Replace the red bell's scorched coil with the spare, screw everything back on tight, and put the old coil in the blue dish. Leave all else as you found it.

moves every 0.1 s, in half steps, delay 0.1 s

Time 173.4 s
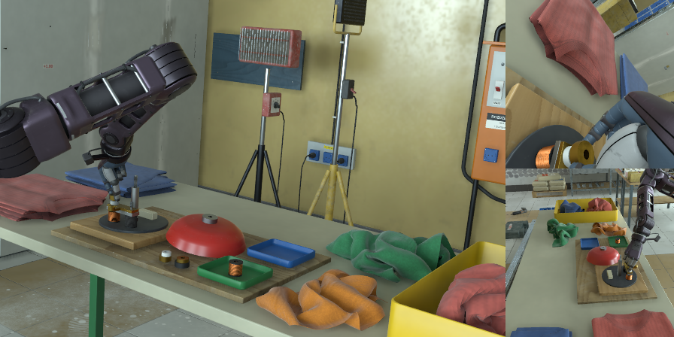C512 R426604635522596515445500584010t513524604i512555605m506537554r492533549l482533544e461525563

R499500497497476501500t500513496i503483495m500501498r500501499l500501499e466460513
R498500499498476499500
R499498502501476498500
R500498500500476500500
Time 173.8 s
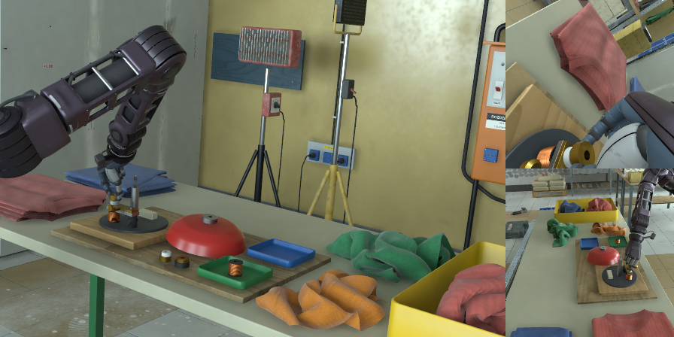C512 R426604635519596519430500572011t512523604i513554605m506538552r492534548l482534543e456519565

R504500497500474500500i502486495r500501499l500501500
R504500497498472499500
R501500498499454497500
R503500499498434499500
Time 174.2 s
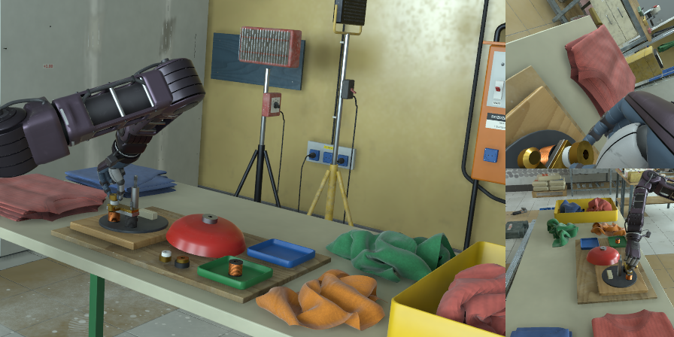C512 R426604635515597522418500557011t513523604i512555606m506538552r492535547l482535543e466532561

R504500497500420500500
R504500497500404500500e488564535
R503500499501392498500
R500498500500422500500
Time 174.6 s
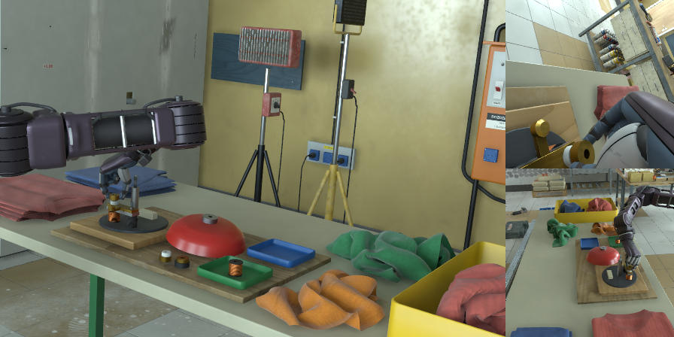C512 R427604635497596526401500489010t513524604i512556606m506538552r492535547l482535543e467552566

hold
hold
R498498499501500498500i503483495r499501500
hold
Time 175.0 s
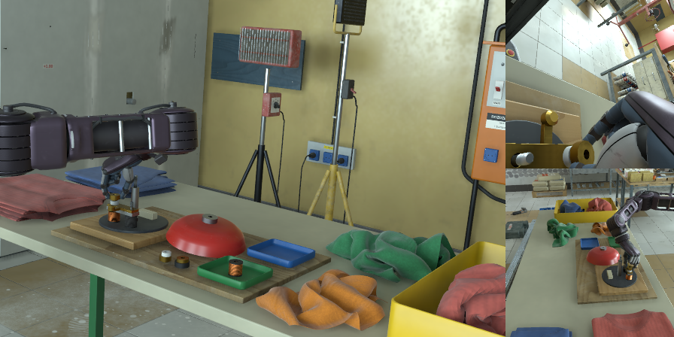C512 R427604635493596525403500475010t513524604i512555605m506538552r492535547l482535543e465554569

hold
R498498499499506497500t500510497i502486496
R498498499499518497500t500504499i501495499
R496500500499552497500t500499500i500501500e521482470
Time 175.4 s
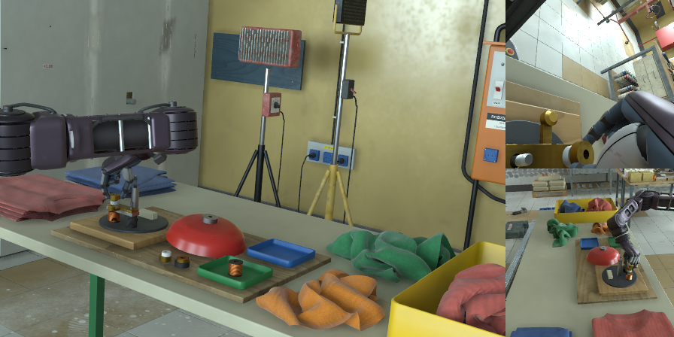C512 R427604635495597525403500477011t513524604i513555606m506538552r491536547l482535543e465553568

R496500500501586498500t500497500i500503500e529458450
R496498500502598501500t501495500i500505500
R495498502502594501500
R492498502502578501500t500498500e480406496
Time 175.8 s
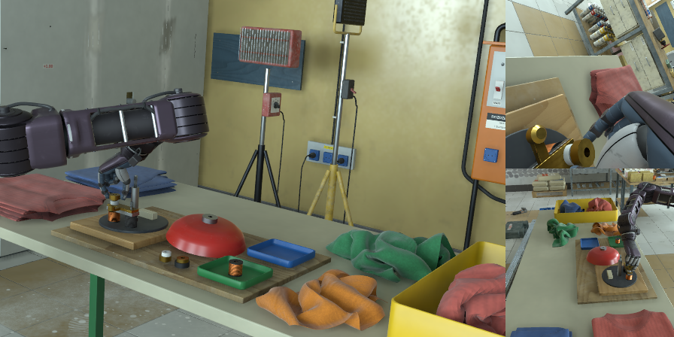C512 R427604635512597523409502542018t513519604i513561606m506538552r491536547l482535543e469542560

R491498500502556501500m500499502r500500501l500500501
R494498499502542501500m500499505r501498503l500498502
R497498501500536500500t500499500r501497504l501497503
R498498499497536501500m500500505r500499505l501499504e456442519
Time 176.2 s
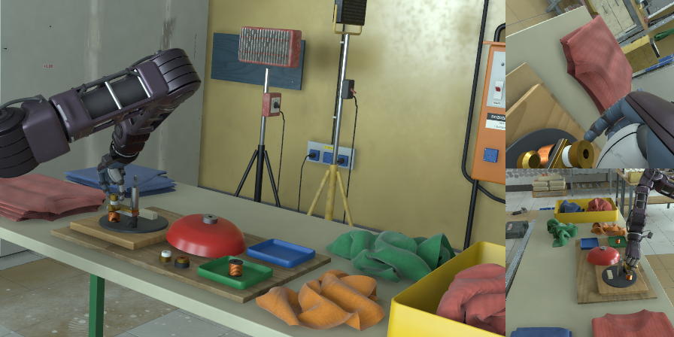C512 R427604635519596519428501570018t513519604i513561606m506537556r492534550l482533545e460524563

R496500498499536502500m499500505r500500504l500500503
R496500500500550500500m499500505r500500502l500500502
R498500504500578500500r500500502l500500501e518546509
R498496508503600499500r500500502l500500501
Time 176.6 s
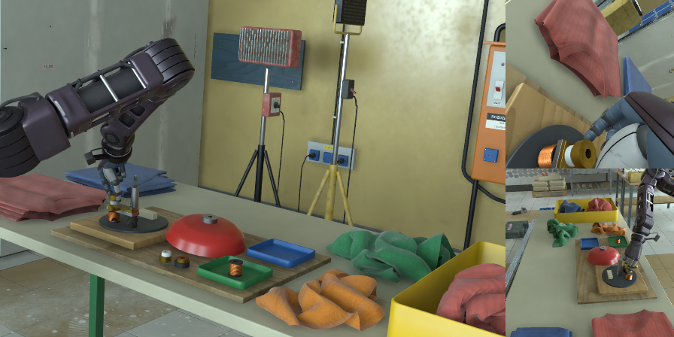C512 R427605634524597509459502591019t513518604i513562606m505537562r492534554l482533548e461526564

R493496508503610499500l500500501e463514553
R494498506503612499500l500500501e443504564
R498500504501610498500e428494566
R501500503500610500500l501500501e413482564
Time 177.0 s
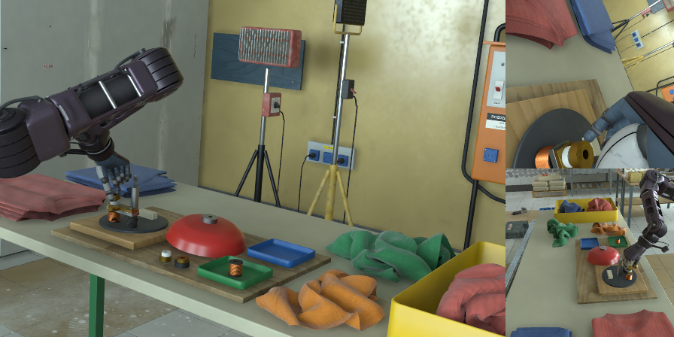C512 R427604635524597491535500594019t513518604i513562606m505537562r492534555l482533549e451528576

R501500503500610500500e394472561
R498498504501610498500e404488553
R499498502499610497500e405498546
R500498500500590500500e415498536
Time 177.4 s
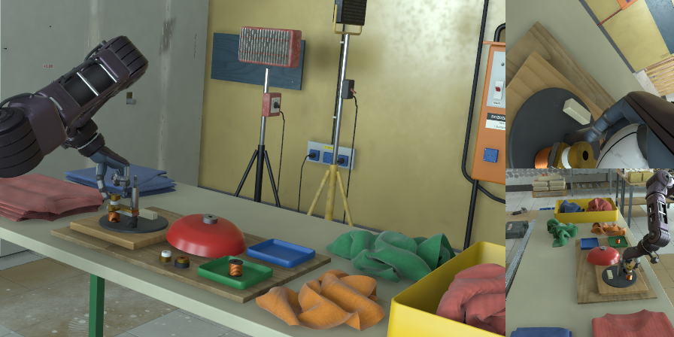C512 R427605635511596476591500541019t513518604i513562606m505537562r492534555l482533550e431525587

R499496502500548500500
hold
R499500497500500500500
hold
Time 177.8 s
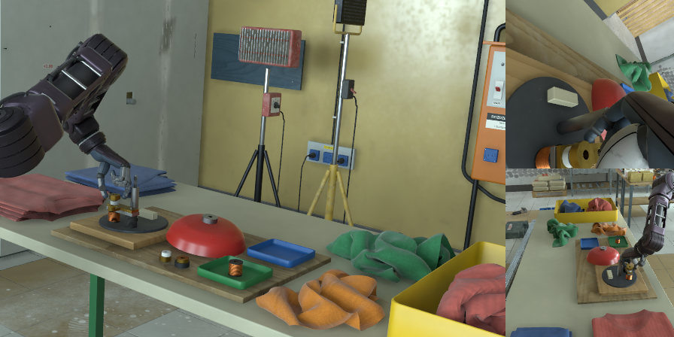C512 R427604636506596474598500520019t513518604i513562606m505537562r492534555l482533550e425525590

hold
R498498499500498500500t500504500i499493499
R498498499500496500500
R498500499500494500500i500493500
R498500499500490500500t500503500i500495500e511500497
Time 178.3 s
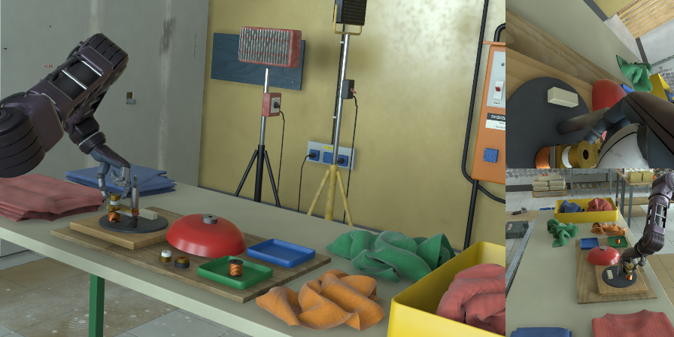C512 R427604636506597475598500522014t513520604i512557605m505537562r492534555l482533550e426525589

R496498498500484500500i501500500e519502494
R496500498500472500500i501495499e528502490
R496500498500438500500t501507499i502489497m500500498r500500498l500500499e554500477
R495500497500402500500t501513497i502483495l500500498
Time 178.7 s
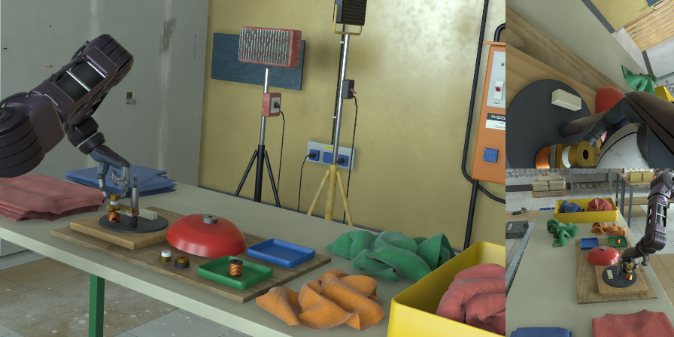C512 R427604636509597475594500533013t513522604i513557606m505537562r492534555l482533550e429525588

R494500494500382500500t501514496m500500497r500500497e585490448
R492500493500378500500t501515496i502484495m500500497l501500498e611520437
R497500494500378500500r500500498l501500498e617536427
R499498493500378500500m500500497r500500498
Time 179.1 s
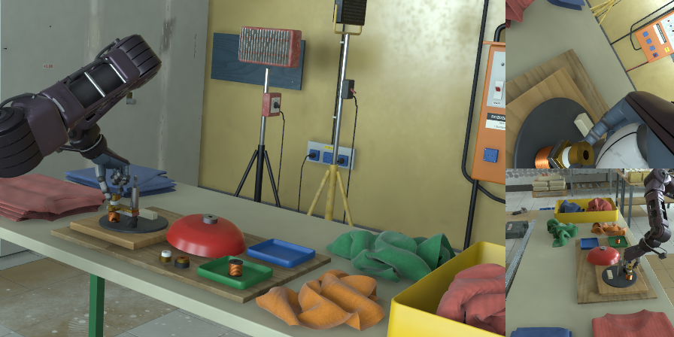C512 R426604635525596491534500594011t513523604i512555606m505537559r492534552l483533547e452527575

R499500493500380500500r500500498l500500498
R499500493499384502500e538482443
R500500496499414502500t500514496m500500498r500500498l500500498
R499498497500450500500
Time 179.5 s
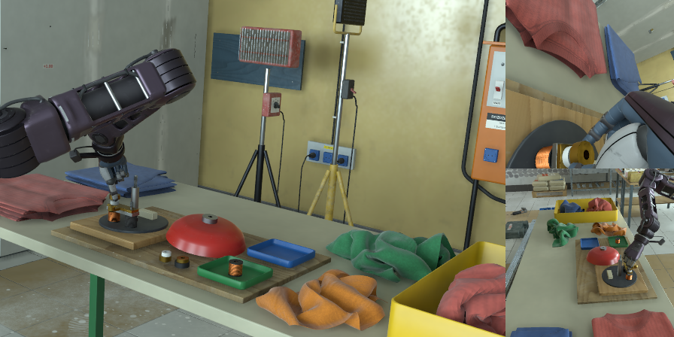C512 R426604635523596512454500589010t513523604i512555606m505537556r492534550l483533545e461525564

R499500497500468500500
R499500497497472501500i503483494m500500498r499501498l500501499e472466510
R500500500500472500500
R499500502501472498500
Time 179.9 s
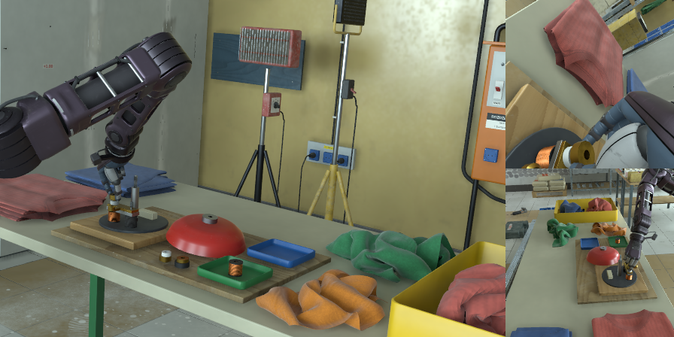C512 R426604635520597516435500576010t512524604i512555606m505537554r492534549l482533544e457520564

R501498498500472500500
R501498498500470500500
R501500498499458497500m500501499r500501499l500501499
R501500498499438497500
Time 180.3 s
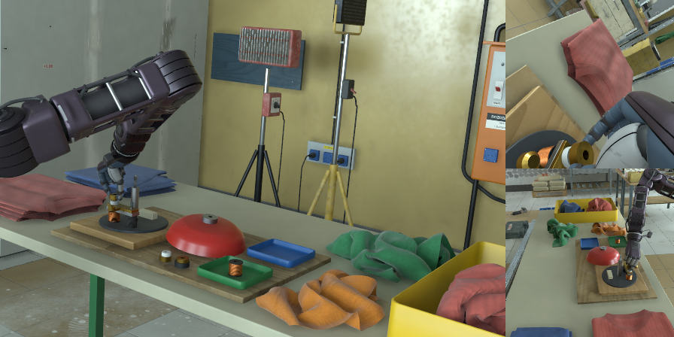C512 R426604635516597520421500562011t513523604i513554605m505537553r491534548l482534544e465530561

R504500497500424500500
R505500498500408500500e497578526
R504500500500392500500
R502498501500410500500
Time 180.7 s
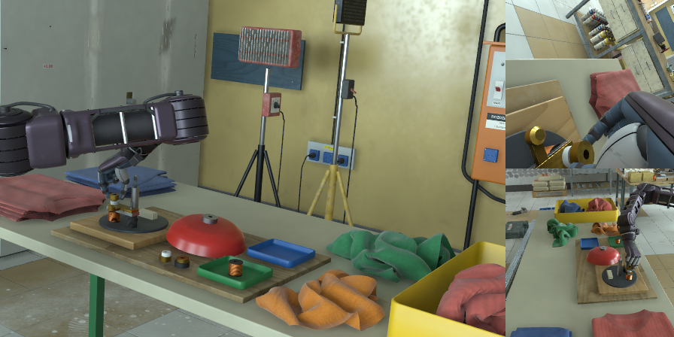C512 R427604635505597525401501515011t513524604i513555606m505538552r491535547l482535543e469548562

R500498500500454500500
hold
hold
Rt500512497i503484495r500501500
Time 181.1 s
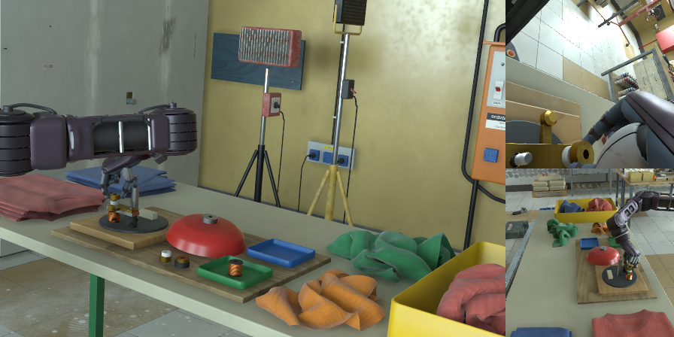C512 R427604635493597525403500474011t513524604i513555606m505538552r491535547l482535543e465554569

R498500499501506498500t500506498i501492498
R498500499501518498500t500499500i499500500r500499500e508486489
R498500499501552498500t500498500i499502500r500499500
R496500500500586500500t501496500i500504500
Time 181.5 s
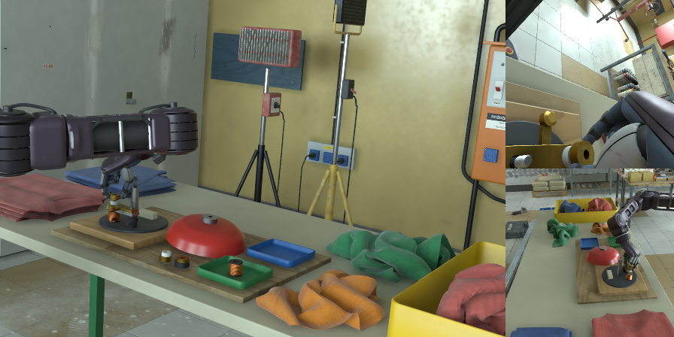C512 R427604635495597525402501480012t513523604i513556606m505538552r492536547l482535543e466553568

R494498499502598501500t500495500i500504500e521444457
R493498501502594501500t500497500
R492498502502578501500e480404496
R491498500502556501500m500499503r500500502l500499502
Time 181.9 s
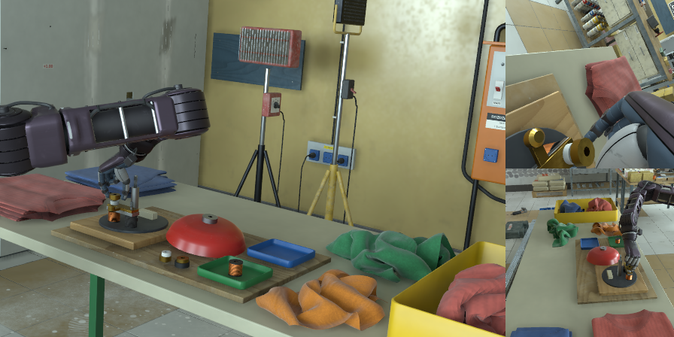C512 R427604635514596523412501548019t513519604i512561606m505538552r492535547l482535543e468537560

R496496500502542501500m500499505r500499505l500499503
R497498501500536500500t500499500r500499504l501498504
R496500500499534502500m500500505l501499504e456444519
R494500499499534502500m500500502r500500502l500500503
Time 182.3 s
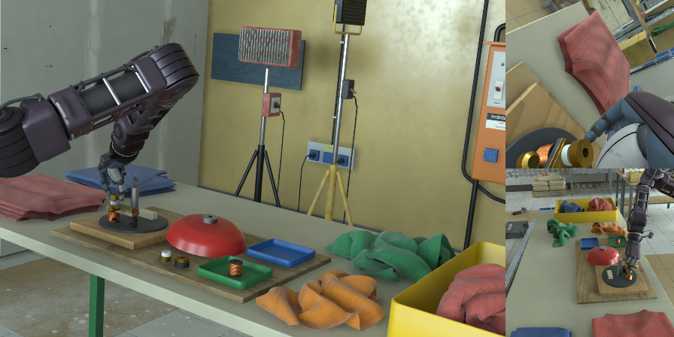C512 R427604635520596518430501572019t513518604i512561606m505537557r492534551l482533546e458521564

R496500500499548502500m500500502l500500502
R498498504500576500500m500500502r500500502e519544508
R499496506503598499500r500500502l500500501
R495496509503610499500m500500502l500500501e464516553
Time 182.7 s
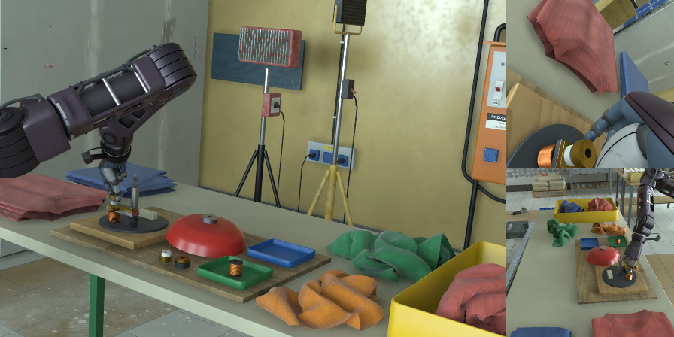C512 R427604635525597508466501594019t513518604i512562606m505537560r492534553l482533549e461528566

R496498507503612499500m500500502r500500502e444504565
R498500504501610498500e427494568
R499500502500610500500e412484566
R499500502498610499500m500500501e396474562
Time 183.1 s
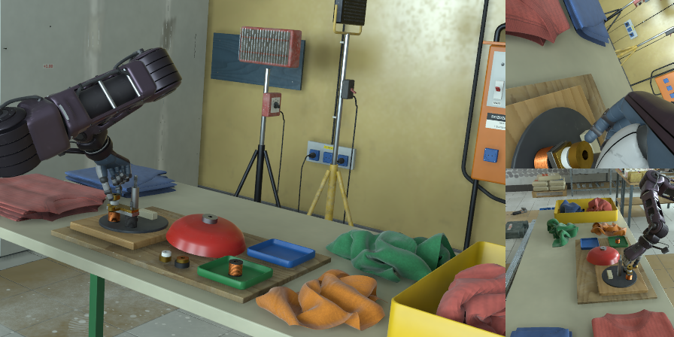C512 R427604635525597492534499594019t513518604i512562606m505536561r492534555l482533549e452528576

R501498503500612500500e400484555
R499498502500610500500e402494547
R500498500500594500500e410494536
R497498501500552500500
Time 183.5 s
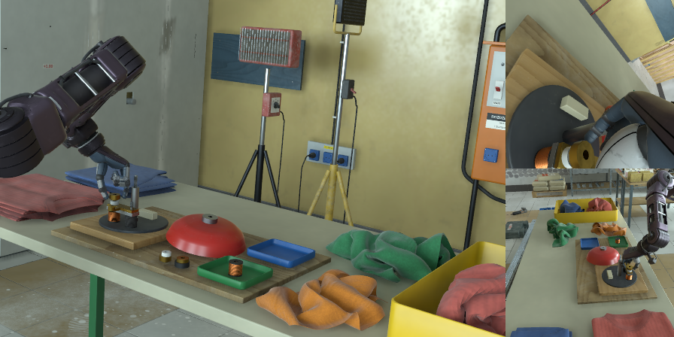C512 R427604635509597476594500534019t513518604i512562606m505536562r492534555l482533549e427525589

hold
hold
hold
Rt500504500i501492499
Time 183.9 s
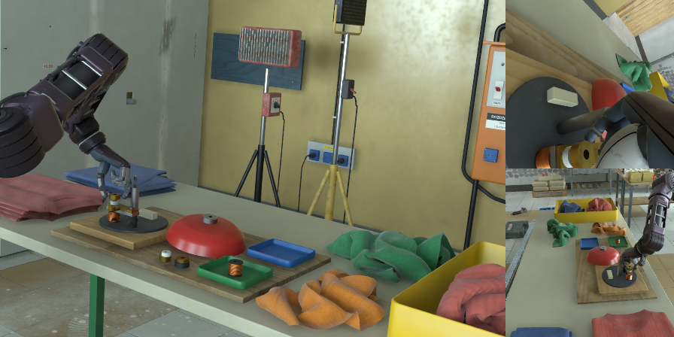C512 R427604635505597475598500520019t513518604i512562606m505536562r492534555l482533549e425525589

R498498499498496499500
R498498499498492499500
R498498499500490500500t500503500i499500500
R496500498500484500500t500503500i500501500e517500493
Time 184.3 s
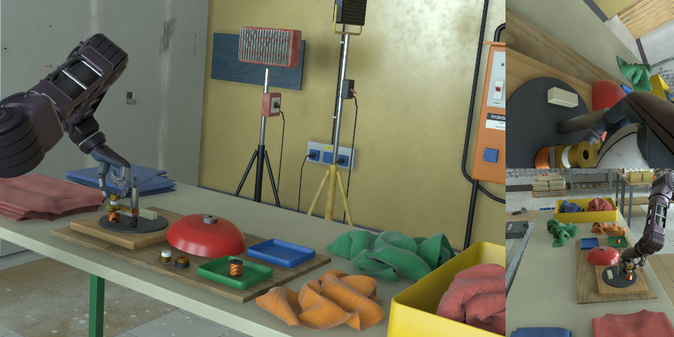C512 R427604635506596474597500523013t513521604i513556605m505536562r492534555l482533549e426525589

R496500498500472500500t500501500i500497499e531502489
R497500496500438500500t500505499i501490498m500500499r500500499e558502477
R496498498500402500500t500511497i502485496m500500497r500500497l501500498
R496498495500382500500t500514496i502485496e585488448
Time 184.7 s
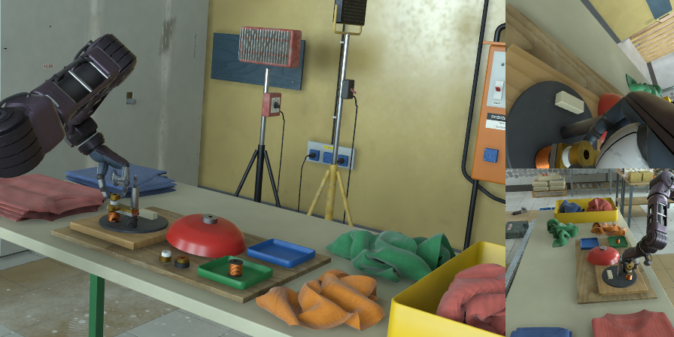C512 R427604635512596476589500545012t514522604i513556605m505536562r492534555l482533549e432525587

R492498493500378500500t500516496m500500497e608520438
R495500493500378500500i502486496m500500497r500500498l500500498e617536427
R499500493499378502500t500514496r500500498e596526422
R499498493499378502500m500500497r500500498l500500498
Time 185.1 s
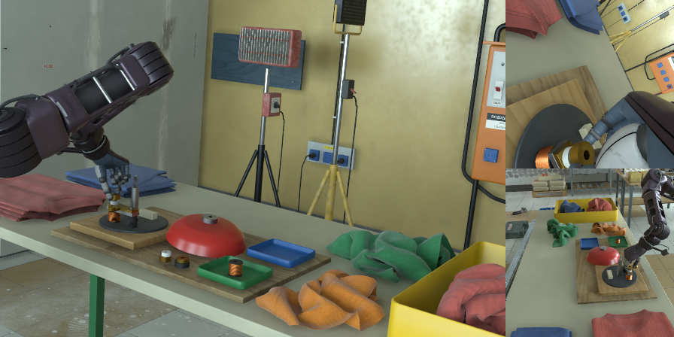C512 R426604635526596496513500599010t513523604i512555605m505537558r492534552l482533547e456528571

R499500493499384502500e537484445
R500500496502414501500t500513496i503484495m500500497r500500498l500501498
R499498497502448501500
R498500499499466502500
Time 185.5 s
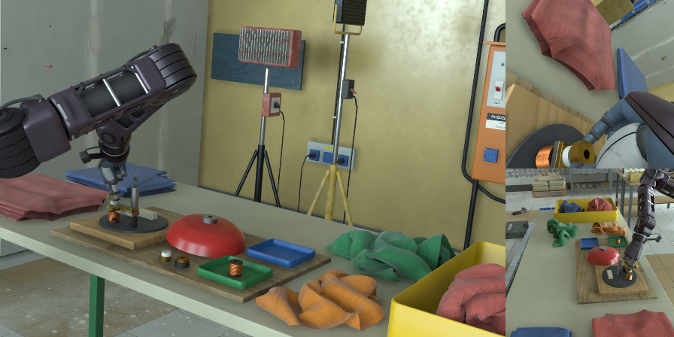C512 R426604635523596513449500586010t513524604i512556606m505537555r492533550l482533545e461525563

R499500497498470499500m500501499r500501498l500501498e469464511
R500498500499472497500
R500498500501472498500
R500500500500470500500
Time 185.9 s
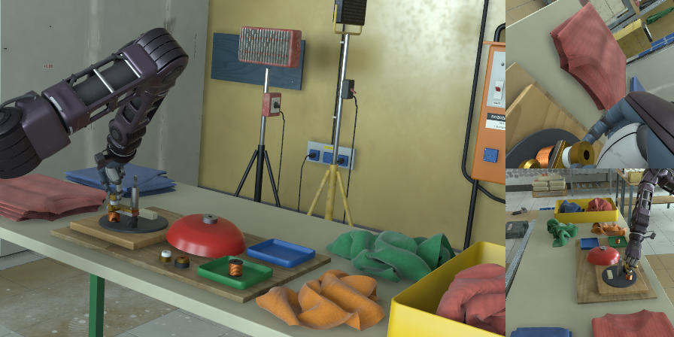C512 R426604635519596518429501570011t513523604i513555605m505537553r492534548l482535543e460523563

R501500498500464500500t501515496i501486496m500500499r499501500
R501500498498446499500
R504500497498430499500
R504500497500416500500
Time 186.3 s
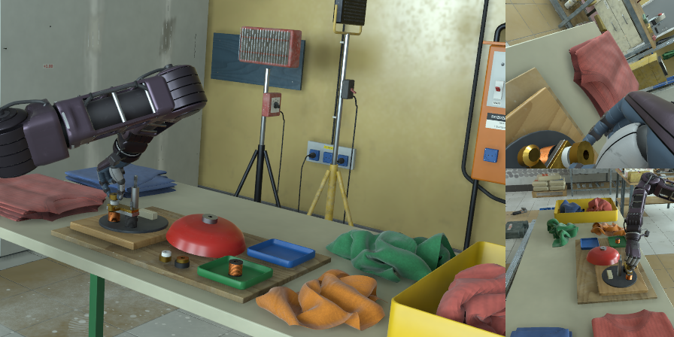C512 R426604635512597523410501544011t514523604i512555606m505537552r491535547l482535543e469543560

R503500499501400498500t501513496i503484495r500501499e483566543
R502500501500394500500
R500498500500430500500
hold
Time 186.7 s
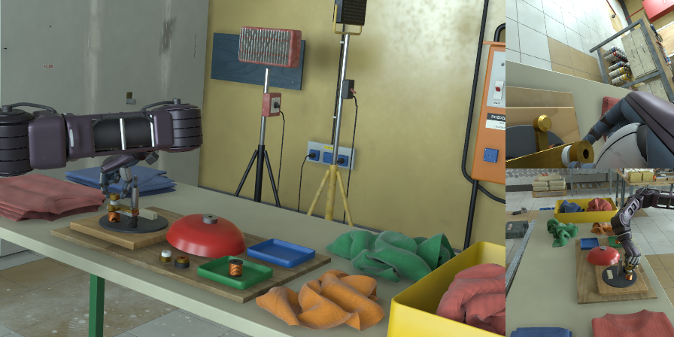C512 R427604635494597525402499479010t514524604i513556606m505537552r491536547l482535543e465554569

R499500497501496498500
hold
R498500499
Rt500509498i502489497
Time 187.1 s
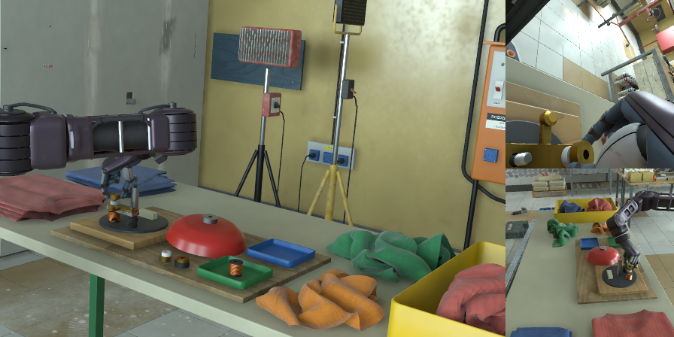C512 R427604635493597525403500474010t514523604i513556606m505537552r491536547l482535542e465554569

R498498499501506498500t500503499i500497499
R498500499501522498500t500499500i500501500
R496500498501558498500t500497500i500503500e525474461
R496498500501588498500t500495500i500504500
